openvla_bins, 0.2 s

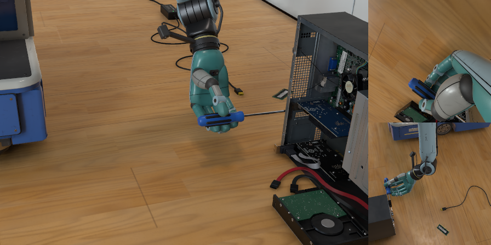R 72 -10 1039, 34 61 -71, -16 79 59, 19, tips 18 38 148, 25 74 149, 4 74 149, -15 71 145, -33 71 130. Camera 573, 3 -88 -47

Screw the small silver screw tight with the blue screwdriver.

129 128 129 128 128 128 8 128 128 128 128 128 128 128 128 128 128 128 128 128 128 128
